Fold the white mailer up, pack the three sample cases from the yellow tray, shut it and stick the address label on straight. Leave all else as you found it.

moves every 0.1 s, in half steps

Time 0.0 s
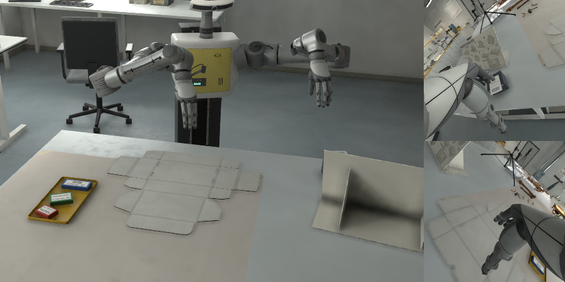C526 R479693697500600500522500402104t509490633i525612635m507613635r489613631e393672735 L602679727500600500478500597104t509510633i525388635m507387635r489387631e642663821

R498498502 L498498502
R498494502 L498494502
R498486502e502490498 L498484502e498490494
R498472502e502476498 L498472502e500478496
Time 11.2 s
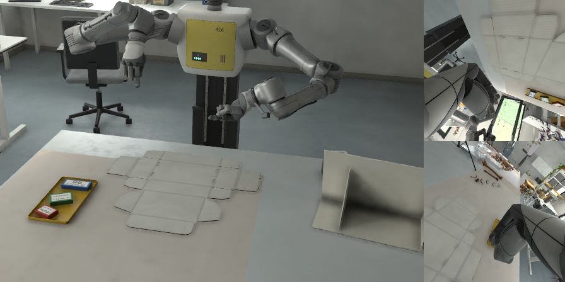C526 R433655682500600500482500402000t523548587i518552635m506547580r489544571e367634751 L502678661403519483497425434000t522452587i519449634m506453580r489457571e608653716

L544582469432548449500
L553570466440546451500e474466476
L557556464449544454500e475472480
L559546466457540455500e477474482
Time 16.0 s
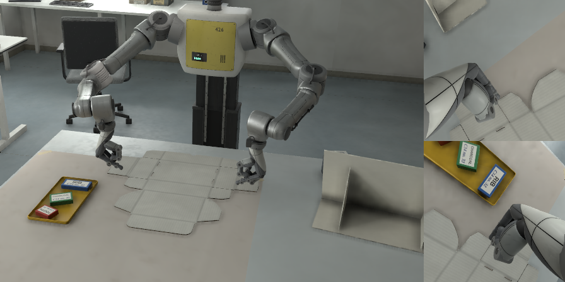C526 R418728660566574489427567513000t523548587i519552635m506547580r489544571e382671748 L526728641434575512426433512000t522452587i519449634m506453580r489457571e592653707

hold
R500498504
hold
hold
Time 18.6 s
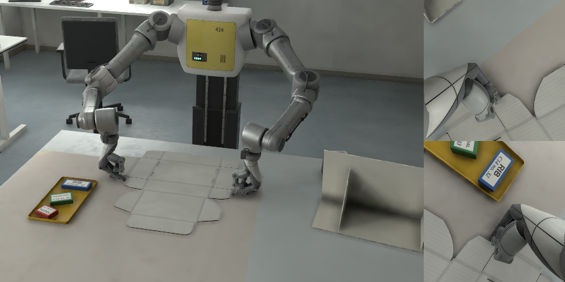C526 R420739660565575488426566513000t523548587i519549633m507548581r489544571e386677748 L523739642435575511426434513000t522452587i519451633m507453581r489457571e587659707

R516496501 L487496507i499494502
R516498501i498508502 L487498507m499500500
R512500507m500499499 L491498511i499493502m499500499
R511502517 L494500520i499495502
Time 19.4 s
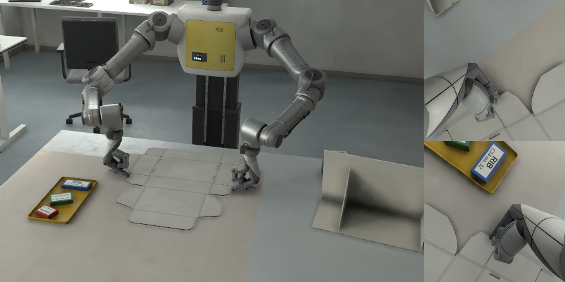C526 R423738668565575488426567513000t523548587i519553635m507547580r489544571e381679753 L523738651435575510426434513000t522452587i519448635m506453580r489457571e594658709

R519504570i499505501e479524542 L506504573
R520504576 L506504579
R520506578 L508504583i499497501
R520504580i499506502 L508504583
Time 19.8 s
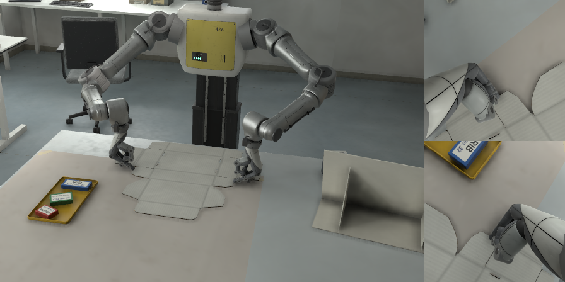C526 R426738682565575487426566513000t523548587i519552635m507547580r489544571e374683764 L526738665434575510426434513000t522452587i518447635m506453580r489457571e605656714

R520504580 L508504583i499497501
R520504578502498498500 L506504581
R520506574i499504501 L506504577
R519506568e489516537 L507504571
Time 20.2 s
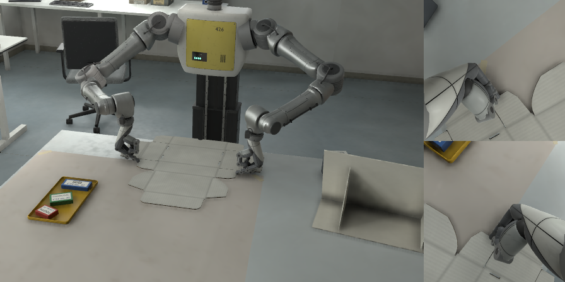C526 R429738698565575487426567513000t523548587i518553635m507547580r489544571e369684774 L528738681434575510426434513000t522452587i518448635m506453580r489457571e613655719

R516506559 L503504562
R514504549i499504501 L502504552
R513504537 L499504540
R512504525 L498504528i499497500
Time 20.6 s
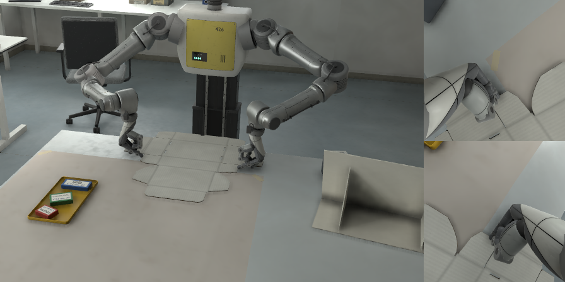C526 R430738708565575488426567513000t523548587i518552635m507547580r489544571e366685780 L530738691434575510426434513000t522452587i518448635m506453580r489457571e617654723

R511504513 L493506517
R514504505 L489504509502500502500i500499500
R512502503501498492500 L487500507503500508500
R512498505499498486500 L489498507503502512500i500501500
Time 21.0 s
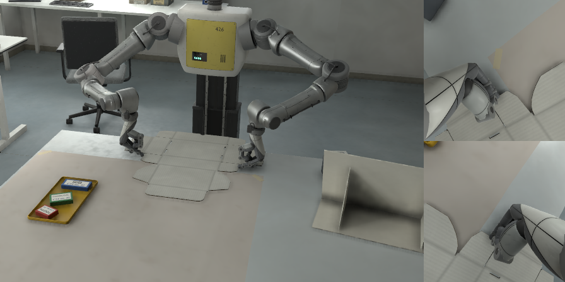C526 R431738709567574488427568513000t523548587i518554635m507547580r489544571e366685781 L530738692433574510427432512000t522452587i518446635m506453580r489457571e618654724

R510494505497498484500 L491494507503502514500i500503499
R510488505497500486500 L491488507503500516500i500504499
R508484503497500486500i500499500 L492482505503500514500i501506498
R508478501499500488500i500498499 L492478505501502512500i501509497
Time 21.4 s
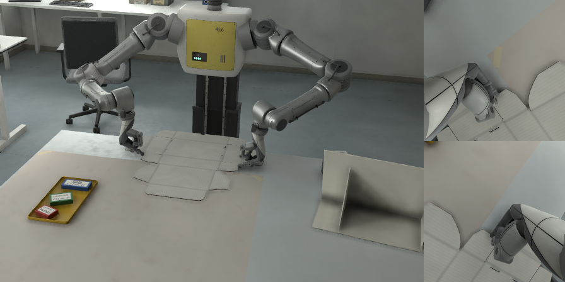C526 R431736709573567487434574512000t523548587i517560637m507547580r489544571e364686785 L530736692427567512434426511000t522452587i517441637m506453580r489457571e621654727

R514474499i500497499 L486472505
R520468500i501492498 L479468506i502511496
R526466498498498498500i502486497 L471466506i502512496
R532466496498498500500i502482496 L465468507500500500500i502513495
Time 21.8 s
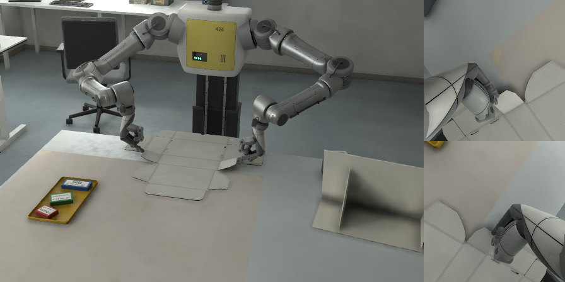C526 R433730709574566487435575512000t523548587i516571639m507547580r489544571e364684783 L528730693425566512435424511000t522452587i518446635m506453580r489457571e622651727

R540470495500498502500i503479495 L457470511500500498500i502513495
R541476493i503483495 L461476507500502496500i501507497
R508486499i502488496e507504490 L498486500
R471494506i501493497 L534496497i501503499
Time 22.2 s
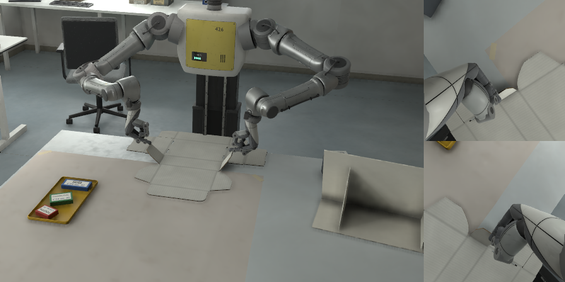C526 R437725708573567487434574511000t523548587i519548633m507547580r489544571e366683779 L523725693427567512434426512000t522453587i521460630m506453580r489457571e619650723

R453510512500500500500i500501500 L550512498i499496502
R457526515 L546526498i499494503
R473524510i499506502 L526522498i499495502
Li499496502
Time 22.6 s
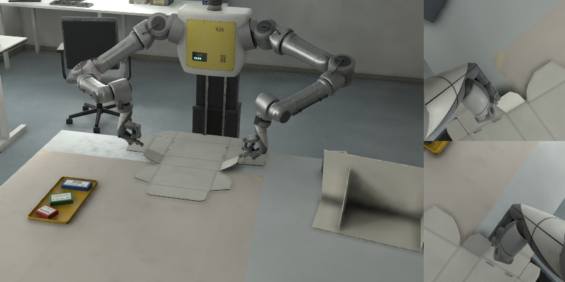C526 R429728710573567488434574511000t522547587i519548633m507547580r489544571e362683785 L532729693427567513434426512000t522453587i520452633m506453580r489457571e624650728

hold
Ri500502501 Li500498501
R502500502 Li499497501
R504508502 L500502502
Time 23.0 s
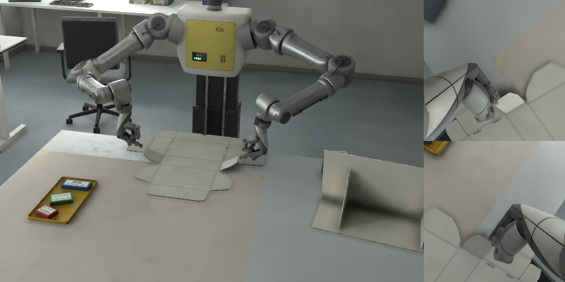C526 R429729709573567488434574511000t522548587i519551634m507547580r489544571e362682785 L532729692427567513434426512000t522452587i519450634m506453580r489457571e624650728

R508520503 L500508502
R510526503 L498510502
R510524501500502500500 L498510500
R512516499 L494508502
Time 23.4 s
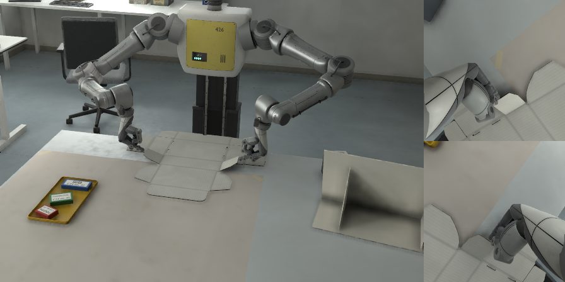C526 R431734709573567487434574512000t523548587i519552635m507547580r489544571e364685785 L531731692427567513434426512000t522452587i519449634m506453580r489457571e623651728

R516506499 L490506503
R516486499 L490500505
R518470499 L490492505
R522462500 L484480505
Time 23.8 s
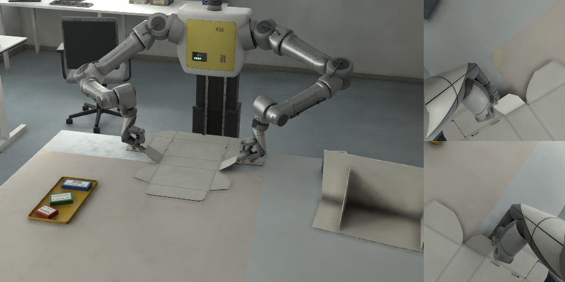C526 R434732709573567487434574512000t523548587i519552635m507547580r489544571e365685782 L529731692427567513434426512000t522452587i519449634m506453580r489457571e622652727

R526464498i499499500 L475470506i500498501
R530468496 L469470508
R534474497e520506471 L465474509
R537478495 L463478509
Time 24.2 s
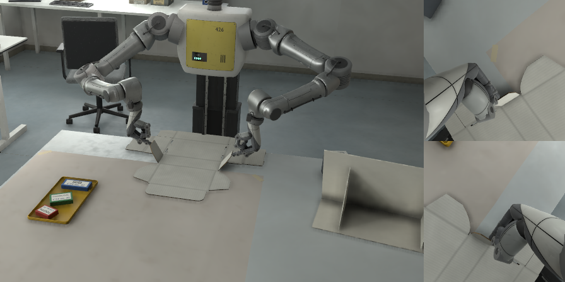C526 R440725708573567487434574512000t523548587i519551634m507547580r489544571e367685777 L523726693427567512434426512000t522452587i519447635m506453580r489457571e619651724

R540484495 L459484509
R551492494 L449492512
R561500491 L441500514i500501500
R561512491 L439514513
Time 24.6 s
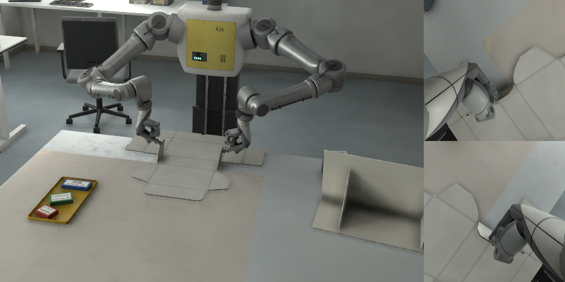C526 R451724706573567487434574512000t523548587i519551634m507547580r489544571e373686770 L513724695427567513434426512000t522452587i519447635m506453580r489457571e612653718

R559526492i499501500 L441526512e446524470
R551536494 L449536510i499500500
R542542495i499502501 L457542509
R530540496 L471542508
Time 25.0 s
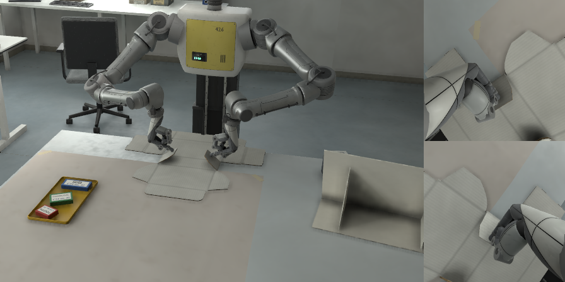C526 R462731704573567487434574512000t522548587i519550634m507547580r489544571e381691765 L502731697427567513434426512000t522452587i519449634m506453580r489457571e602659714

R520534498i499503501e522522502 L479536506i499498501
R512526501 L488526505
R506514502 L494514504
R498494504i499503501 L504492502
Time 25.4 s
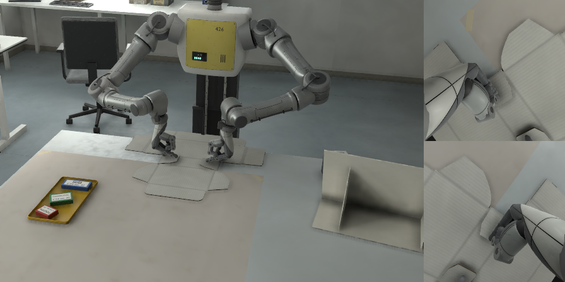C526 R465736703573567487434574512000t523548587i519549634m507547580r489544571e384694766 L499737698427567513434426512000t522452587i519451634m506453580r489457571e599662713

R490474505i499505502 L514472501
R471458506i499504501 L528458496i499496501
R457452509 L542452495
R445460512 L555460492i499496501
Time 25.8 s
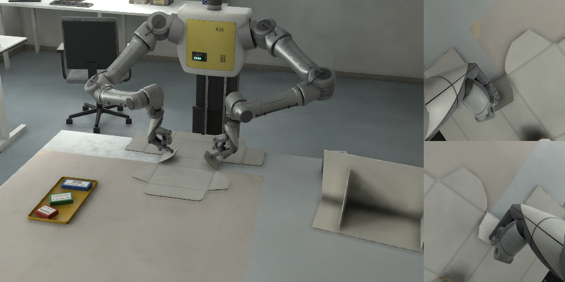C526 R459729704573567487434574512000t523548587i519551634m507547580r489544571e379691767 L504730697427567512434426512000t522453587i519449634m506453580r489457571e604657715

R439472515i499502501 L563470493i499497501
R433470517i500502501e455478535 L569470493i500498501
R432460521i500501500e455474535 L571460495i500499500
R446436522i500499500e460466523 L558438502
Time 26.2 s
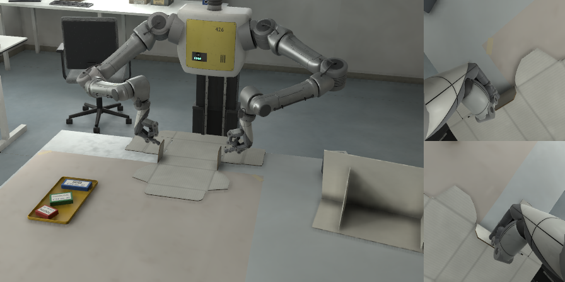C526 R446722708573567487434574512000t523548587i519552635m507547580r489544571e369685774 L519723695427567512434426512000t522452587i519448635m506453580r489457571e616650721

R464424521 L539424509
R483446515 L519446508i500501500
L506480504i500502499
R500498500 Li500501500
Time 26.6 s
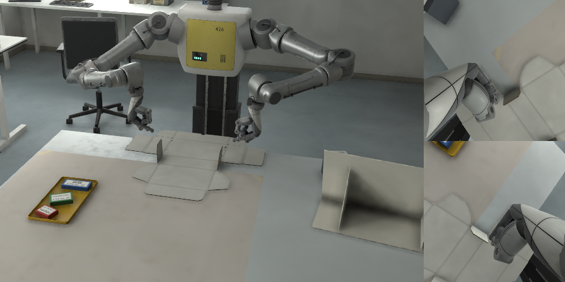C526 R441712711573567487434574512000t523548587i519552634m507547580r489544571e365680775 L524712696427567512434426512000t522452587i519449634m506453580r489457571e621643724

hold
L500498502
hold
hold
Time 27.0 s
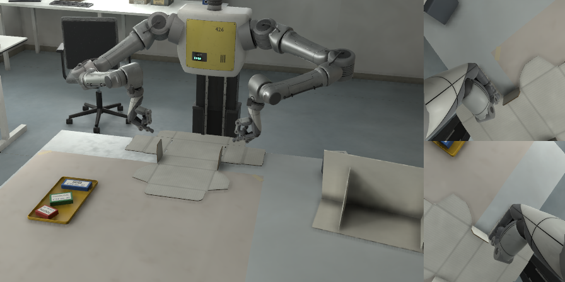C526 R441712710573567487434574512000t523548587i519552635m507547580r489544571e365680775 L524712696427567513434426512000t522452587i519449634m506453580r489457571e622642724

R502498504
hold
R500498502
hold
hold
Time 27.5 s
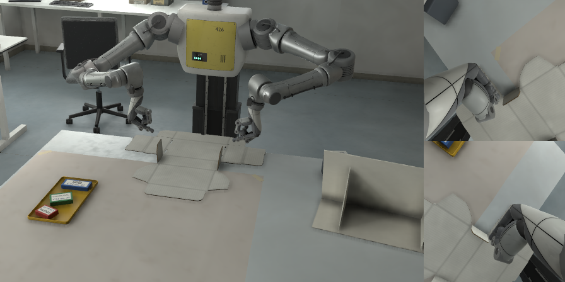C526 R441712710573567487434574512000t523548587i519552635m507547580r489544571e365680775 L524712696427567513434426512000t522452587i519449634m506453580r489457571e621643724

B496500500
B485501500
B470502500
B456502500
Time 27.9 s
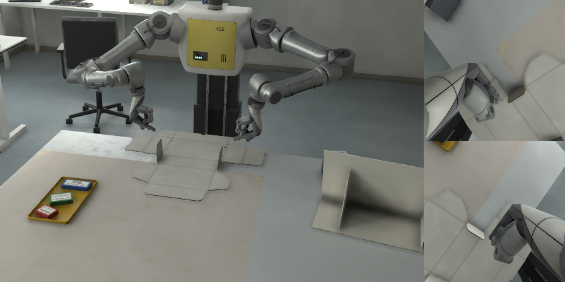C526 R442713717573567487434574512000t523548587i519552635m507547580r489544571e366679781 L526713703427567513434426511000t522452587i519449634m506453580r489457571e623642730

B447502500
B443503499
B444503499
B451503500
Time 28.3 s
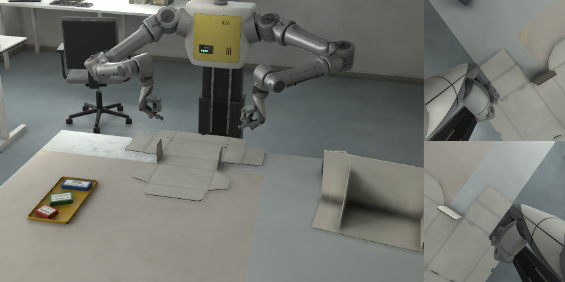C526 R448711743573567487434574512000t523548587i519552635m507547580r489544571e371679804 L531712728427567512434426512000t522452587i519449634m506453580r489457571e628642753

B463502500
B477501500
hold
hold
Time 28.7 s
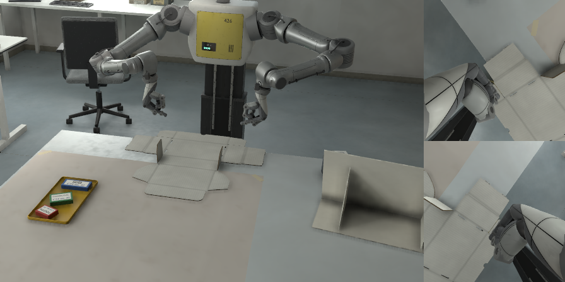C526 R450712750573567487434574512000t523548587i519552635m507547580r489544571e374680814 L533712735427567512434426512000t522452587i519449634m506453580r489457571e630643763

hold
hold
hold
hold
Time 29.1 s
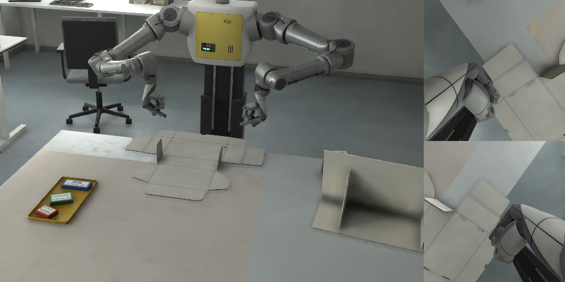C526 R450712750573567487434574512000t523548587i519552635m507547580r489544571e374679814 L533712735427567513434426512000t522452587i519449634m506453580r489457571e630642763

hold
hold
hold
hold
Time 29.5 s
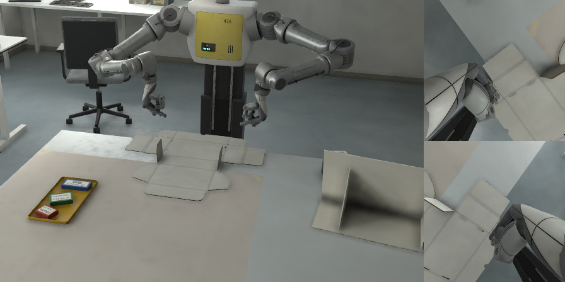C526 R450712749573567487434574512000t523548587i519552635m507547580r489544571e374680814 L533712735427567513434426512000t522452587i519449634m506453580r489457571e630643763

R507496513500516500500 L463494487498500496500
R516496523500532500500 L424490470499500492500
R518498527500538500500 L403490460499500490500
R516500525500538500500e502506502 L405492461499500488500
